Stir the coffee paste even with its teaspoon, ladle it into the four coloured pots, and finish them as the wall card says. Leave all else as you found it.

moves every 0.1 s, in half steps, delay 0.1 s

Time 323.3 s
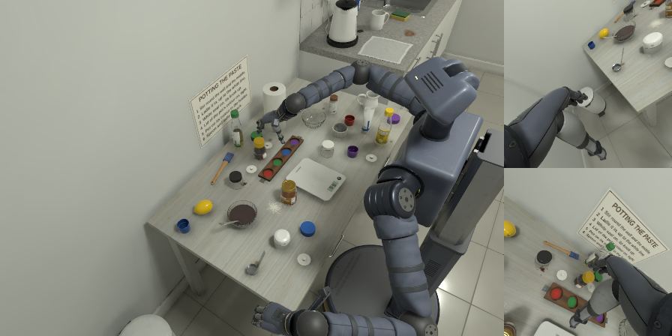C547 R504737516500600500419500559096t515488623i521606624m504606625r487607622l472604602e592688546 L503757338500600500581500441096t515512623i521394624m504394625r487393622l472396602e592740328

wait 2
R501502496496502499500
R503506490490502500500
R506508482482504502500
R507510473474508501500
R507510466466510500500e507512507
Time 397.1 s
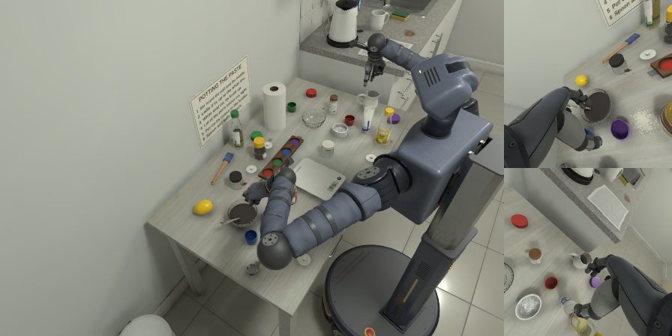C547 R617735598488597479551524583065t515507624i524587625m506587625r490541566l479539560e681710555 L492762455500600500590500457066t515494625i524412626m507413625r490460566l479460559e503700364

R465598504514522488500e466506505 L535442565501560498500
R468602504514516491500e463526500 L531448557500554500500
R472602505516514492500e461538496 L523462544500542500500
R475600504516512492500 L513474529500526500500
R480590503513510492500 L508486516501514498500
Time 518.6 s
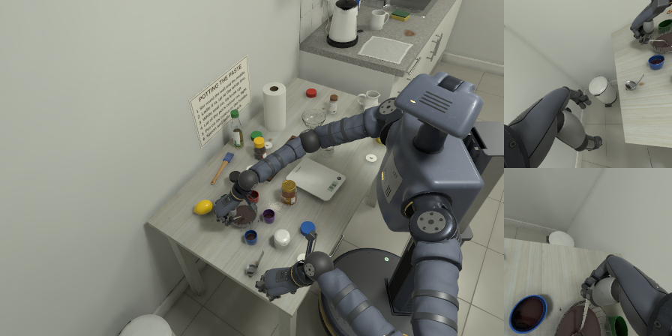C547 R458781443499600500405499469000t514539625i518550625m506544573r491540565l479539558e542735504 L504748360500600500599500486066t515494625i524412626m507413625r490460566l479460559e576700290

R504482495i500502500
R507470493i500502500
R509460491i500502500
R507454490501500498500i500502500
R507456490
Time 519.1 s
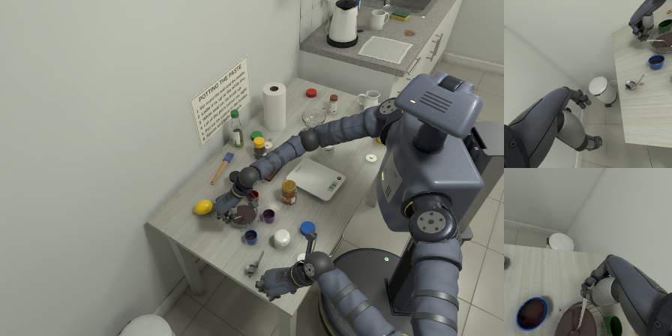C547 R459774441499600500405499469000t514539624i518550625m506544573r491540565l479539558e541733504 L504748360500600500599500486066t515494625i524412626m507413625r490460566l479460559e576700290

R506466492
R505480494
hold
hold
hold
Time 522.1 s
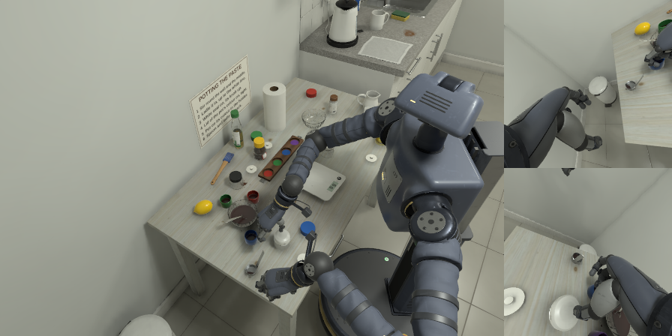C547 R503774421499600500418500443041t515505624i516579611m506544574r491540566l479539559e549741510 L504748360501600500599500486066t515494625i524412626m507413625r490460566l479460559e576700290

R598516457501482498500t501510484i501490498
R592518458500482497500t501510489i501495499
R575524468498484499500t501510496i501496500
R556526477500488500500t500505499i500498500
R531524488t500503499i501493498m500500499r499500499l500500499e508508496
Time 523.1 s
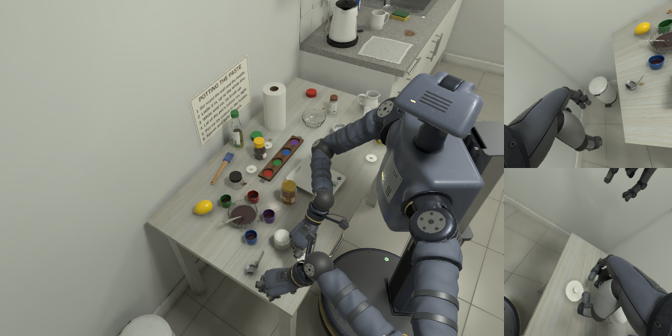C547 R529783409500600500429500430012t517527606i518564607m506543573r490540565l479539559e556750505 L504748360500600500599500486066t515494625i524412626m507413625r490460566l479460559e576699290

Rm500500501r500500501l500500501
R497504500t500501500
R497510500500498500500
R497522500
R494534501
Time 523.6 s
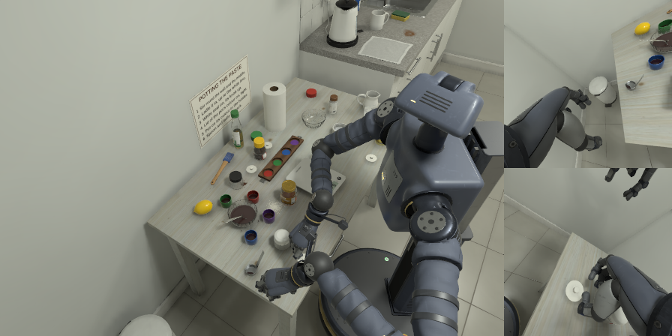C547 R528784409500600500429500429014t517526606i518567607m506543574r490540566l478539560e556750506 L504748360500600500599500486066t515494625i524412626m507413625r490460566l479460559e576699290

R494544501
R497548500
R499542502
R499532502
R500522500
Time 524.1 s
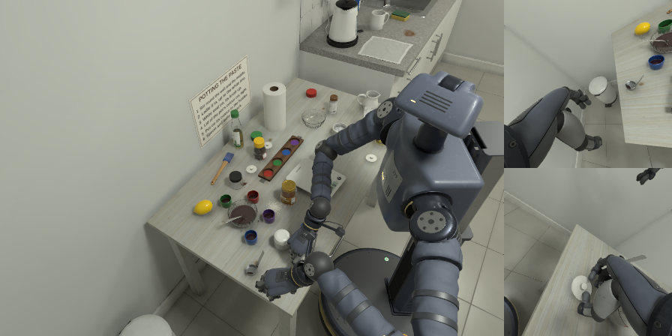C547 R527795410500600500429500429014t517526606i518567607m506543574r490540566l478539560e560753506 L504748360500600500599500486066t515494625i524412626m507413625r490460566l479460559e576699290

R500512500
R501504498
Ri499501501
hold
Rt500505500i500496501
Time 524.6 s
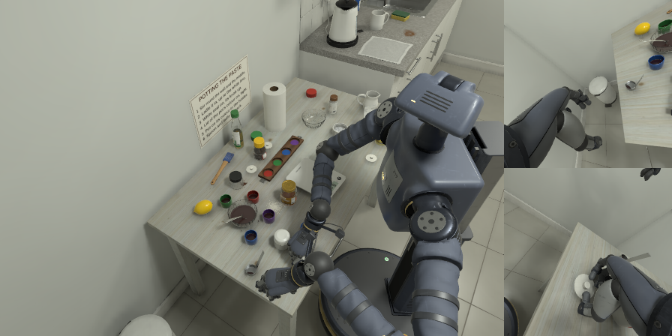C547 R527797409500600500429500429014t517526606i517567607m506543574r490540566l478539560e561754506 L504748360500600500599500486066t515494625i524412626m507413625r490460566l479460559e576699290

hold
Ri501496501
Ri501496501
Rt500501501i500496501
Rt501498501i500496501
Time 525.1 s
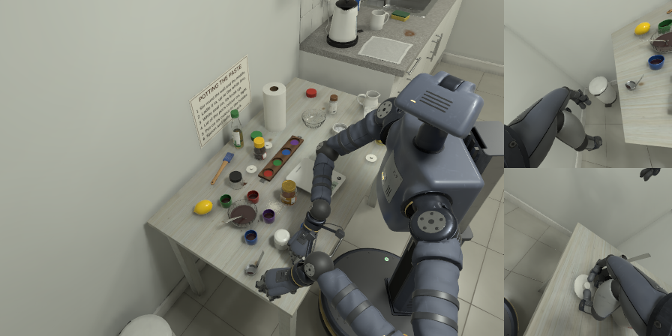C547 R527797409500600500429500429006t517531606i519561607m506543574r490540566l478539560e561754506 L504748360500600500599500486066t515494625i524412626m507413625r490460566l479460559e576699290

Rt500497500i500496500
Ri500495500
Rt500498500i500496501
Ri500496501
Rt501501500i500501501
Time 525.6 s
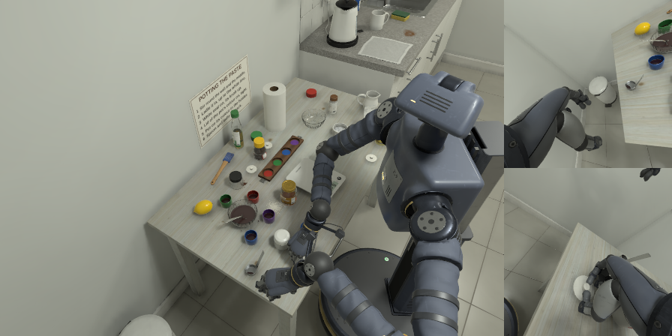C547 R527797409500600500429500429006t517528606i519554607m506543574r490540566l478539560e561754506 L504748360500600500599500486066t515494625i524412626m507413625r490460566l479460559e576699290

Rt500504499i500500499m500500499r500500499l501500499
Rt500505499i500499499m500500497r500500497l501500497
R500496500i500497499
R499486502m500500497r500500497l501500497
R499472502t500501499m500500497r500500497
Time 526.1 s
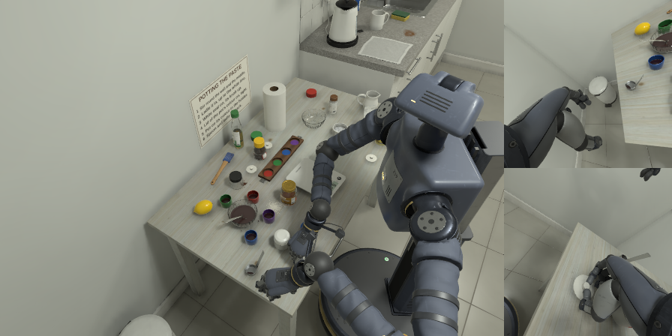C547 R527797409500600500429500429003t517532606i519555608m507543571r490540563l479539557e561754506 L504748360500600500599500486066t515494625i524412626m507413625r490460566l479460559e576699290

R495458504t500500499i501497498m500500497r500500497l500500498
R484448508m500500497r500501498l500501499e474476508
R469442515
R452438522i500497499l500501500
R439438530m500500501
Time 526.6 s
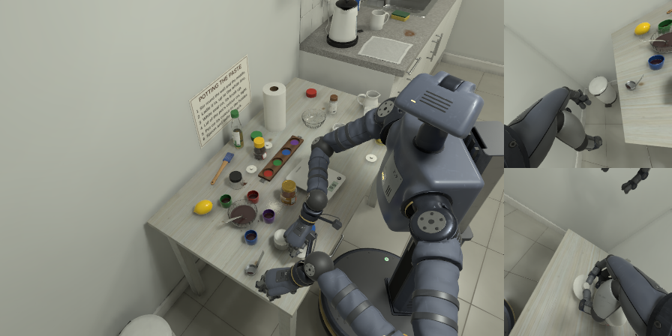C547 R523784412500600500429500429003t517531606i519555607m507544567r491541560l479540555e556749507 L504748360500600500599500486066t515494625i524412626m507413625r490460566l479460559e576699290

R431440534
R428444535
R423456535
R418470539
R415484542
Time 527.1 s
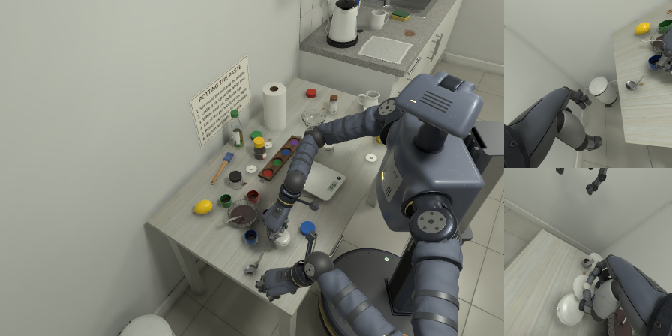C547 R504770421500600500429500429003t517531606i519555608m507543568r491541560l479540555e548739512 L504748360500600500599500486066t515494625i524412626m507413625r490460566l479460559e576699290

R415494542
R419502540
R427508536
R447516526t500502499i501496498m500501499
R467520515t500503499i501495498m500501498r499501499l500500499
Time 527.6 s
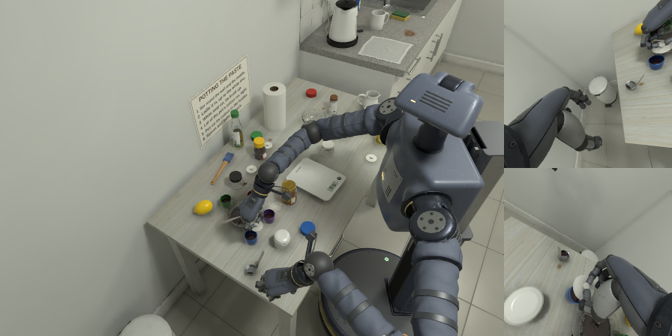C547 R483770431500600500429500429003t517531606i519555608m507544568r491541560l479540555e545733514 L504748360500600500599500486066t515494625i524412626m507413625r490460566l479460559e576699290

R484520508r499501498
R496514502t500501499i501497498e500500503
R500508500r500500501
Rm500499501l500500501
Ri500496498
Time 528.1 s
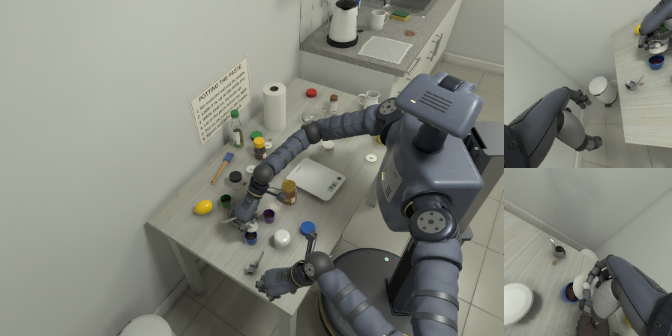C547 R480774433500600500429500429003t518531607i519555608m507544566r490542559l478540554e545733513 L504748360500600500599500486066t515494625i524412626m507413625r490460566l479460559e576700290

Rm500500501
hold
R500506500
R497516500
R494528501
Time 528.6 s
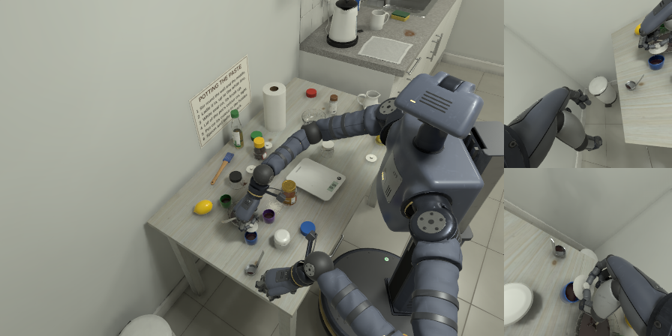C547 R479775433500600500429500429003t518531606i519555608m507544567r490542560l478540555e545733513 L504748360500600500599500486066t515494625i524412626m507413625r490460566l479460559e576700290

R492536501
R493542500
R494544501
R496540502
R499530502
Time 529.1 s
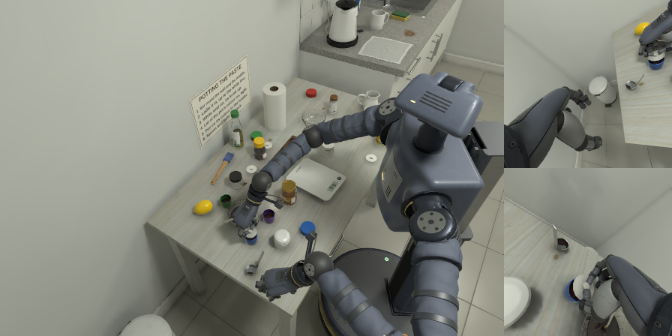C547 R478785433500600500429500429003t518531606i519555608m507544567r490542560l478540555e546736511 L504748360500600500599500486066t515494625i524412626m507413625r490460566l479460559e576700290

R500524500
R500518500
R500514500
R500512500
R500512500
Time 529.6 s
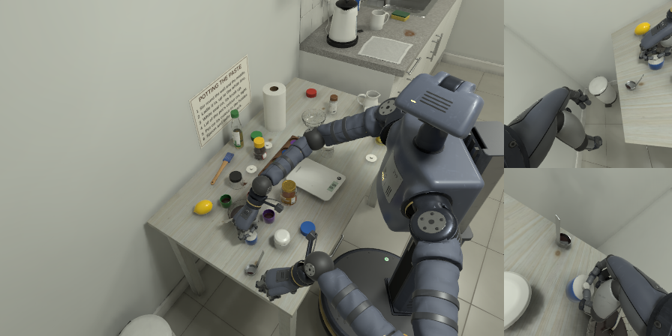C547 R477790433500600500429500429003t518531606i519555607m507544567r490542560l478540555e547738510 L504748360500600500599500486066t515494625i524412626m507413625r490460566l479460559e576700290

Rt499501499l501500500
R502512501t499502499i501496498
Rr500500499l501500499
Rt499503499i501495498m500500499
Rm500500498r500501498l500501498
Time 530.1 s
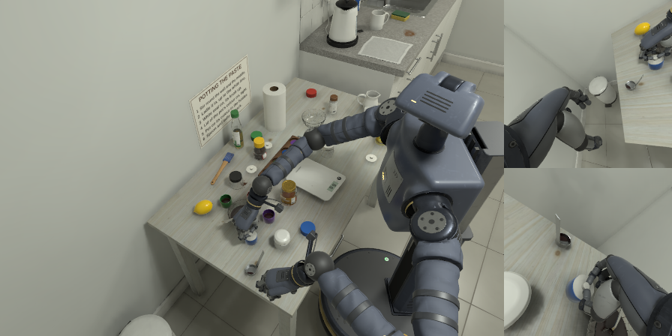C547 R477790433499600500429499429003t518531606i519555607m507544567r490542560l479540554e547739510 L504748360500600500599500486066t515494625i524412626m507413625r490460566l479460559e576700290

R500512500500504497500
R502514501500514497500m500500498
R502516501501524498500r500500499
R502516504501528498500
R502516504501522498500
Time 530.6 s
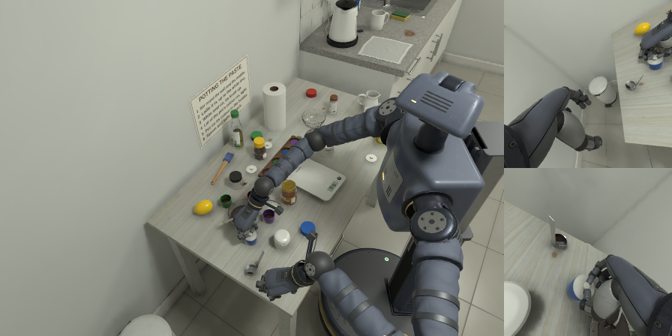C547 R477790433500600499422499438003t516532606i519555607m507544565r490542558l478541552e548740510 L504748360500600500599500486066t515494625i524412626m507413625r490460566l479460559e576700290

R500516503501502498500
R499516502501482498500
R500516500503474500500
R500516500503476500500
R502516501501486498500
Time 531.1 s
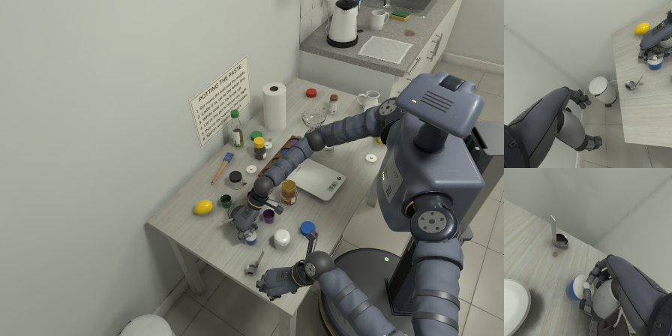C547 R477790433499600499426499433003t517532606i519555607m507544564r490542558l478541552e548740510 L504748360500600500599500486066t515494625i524412626m507413625r490460566l479460559e576700290

hold
hold
R502518501501502498500
R503522502501512498500
R503524502501522498500
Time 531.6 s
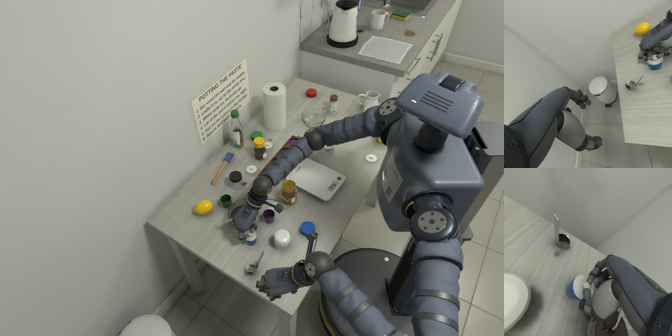C547 R477790433499600499428499431003t518532606i519555607m507544564r490542558l478541552e547739510 L504748360500600500599500486066t515494625i524412626m507413625r490460566l479460559e576700290

R502526504502528497500t501503499i501495499
R502526504502524497500
R500528503502502497500
R502528501502482497500
R502530501502474497500
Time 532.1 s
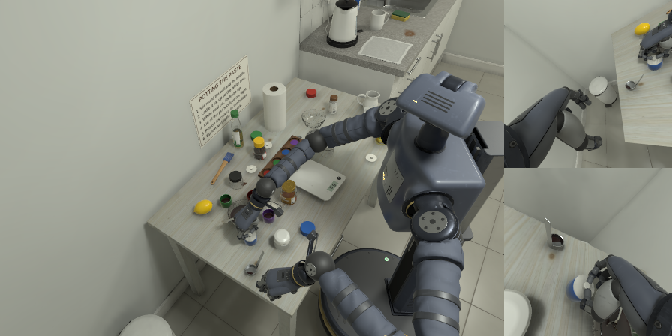C547 R477790433499600499420498440002t517533606i519556607m507544564r490542558l478541552e549741509 L504748360500600500599500486066t515494625i524412626m507413625r490460566l479460559e576700290

R502530501502476497500
R502530501502486497500
hold
R503530502502498497500
hold
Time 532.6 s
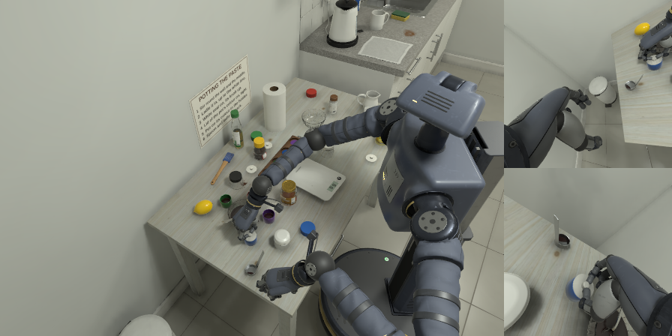C547 R477790433499600498429498430002t519533606i519556607m507544564r490542558l478541552e547739510 L504748360500600500599500486066t515494625i524412626m507413625r490460566l479460559e576700290

hold
R504528501
Rt499501499i500496499
R504526501t500501500i500498500
Rt500499500i500501500
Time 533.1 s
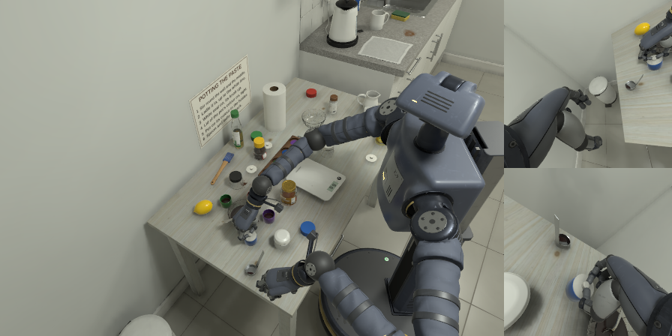C547 R477790433499600498429498429002t518533606i519556607m507544564r490542558l478541552e547739510 L504748360500600500599500486066t515494625i524412626m507413625r490460566l479460559e576700290

Rt500498500i500502500
Rt500495502i500504501
Rt500494503i500505502
Rt499491503i498513502m500499504r500498503l500498502
Rt499490504i497514503m500500506r500497504l500499504
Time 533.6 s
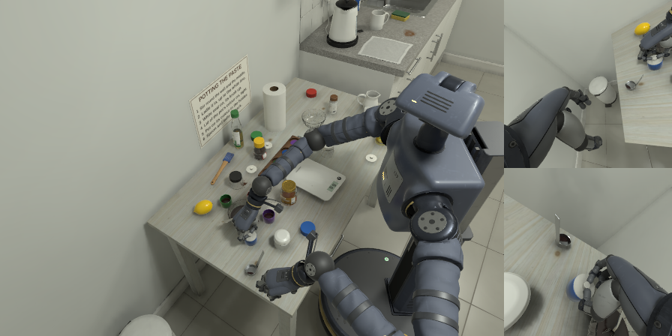C547 R477790433500600499429499429005t518531604i519558605m507544565r490542558l478541552e547739510 L504748360500600500599500486066t515494625i524412626m507413625r490460566l479460559e576700290

R502522504t499489503i497514503m500500506r500499506
Rt500490503i498510503m499500505l500500503
Rt500497502i499502502m499500504r500501504l501499504
Rt500502501i500496501m500500501r500500501l501499501
Rt501504500m500500497r500500497l501500498
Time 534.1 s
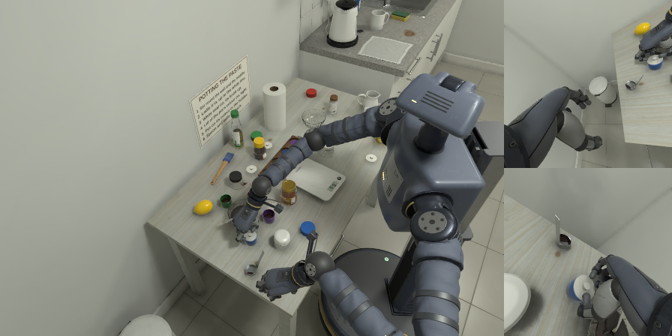C547 R477790432500600499429499429018t516524605i517570606m506543573r490540565l479539559e547739509 L504748360500600501599500486066t515494625i524412626m507413625r490460566l479460559e576700290

R504516505r500500497
R504508505t501502501i500498501m500500497r500500497l501500498
R503490510504502498500m500500497r500500497l500500498
R503472517504504498500
R503458534501508498500t500498501i499503501m500500505r500500503l500500502
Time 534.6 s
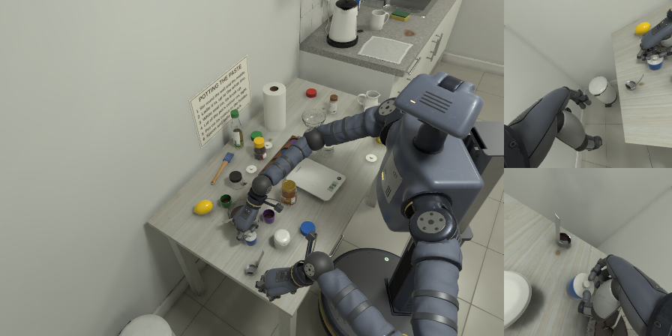C547 R478789434501600501429501430011t517528605i518565607m506543568r490540561l479540555e547739510 L504748360500600501599500486066t515494625i524412626m507413625r490460566l479460559e576700290

R503458557501514498500
R501472580500522500500t500499501
R501486597500528500500r500500502l500500502
R503496608501530498500m500500501r500500502
R502500610501528498500l500500502
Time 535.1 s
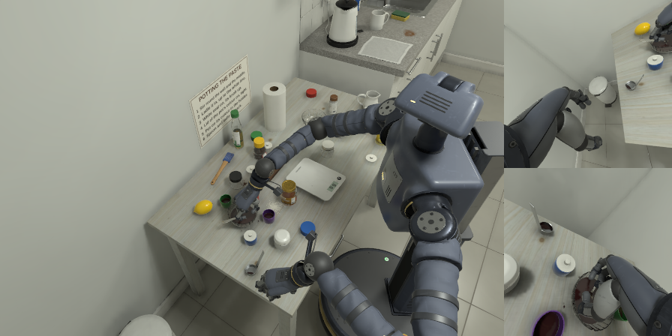C547 R478781453501600501417501444014t517527606i517568607m506543574r490540565l479539558e552736522 L504748360500600501599500486066t515494625i524412626m507413625r490460566l479460559e576700290

R502502610500528500500e543484560
R502500610500530500500
R502500610500530500500
R502500610500530500500
R502502610500530500500
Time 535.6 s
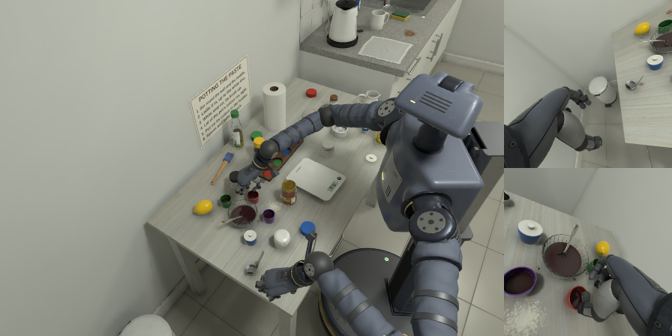C547 R479781482501600500405502468014t517527606i517568607m506543574r490540566l479539559e564732537 L504748360500600501599500486066t515494625i524412626m507413625r490460566l479460559e576700290

R502500610500530500500
R502500610501530498500
R502500610501530498500
R501504604500528500500e530478527
R501508594502524501500e525480520
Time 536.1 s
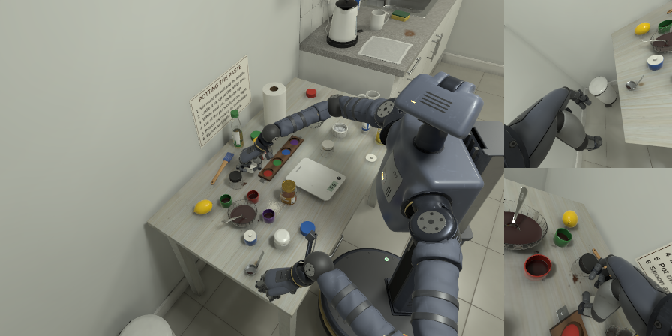C547 R480781512502600500400502496014t517527606i517568607m506543574r490540566l479539559e575728547 L504748360500600501599500486066t515494625i524412626m507413625r490460566l479460559e576700290

R501516574502520501500e518490513
R503522551500514500500
R501520526
R499514509
R500508500
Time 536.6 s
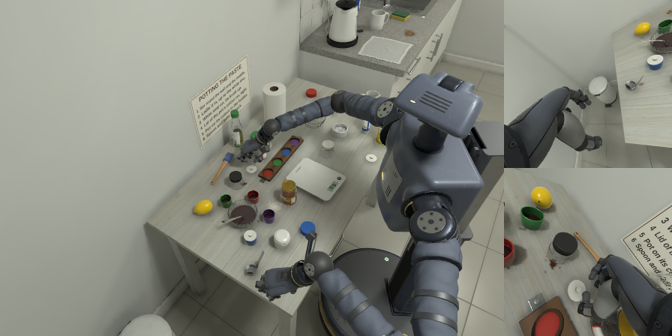C547 R480786526502600499400502508014t517527606i517568607m506543574r490540566l479539559e579725550 L504748360500600500599500486066t515494625i524412626m507413625r490460566l479460559e576700290

hold
R500500500500502500500
hold
hold
R500506500502500501500
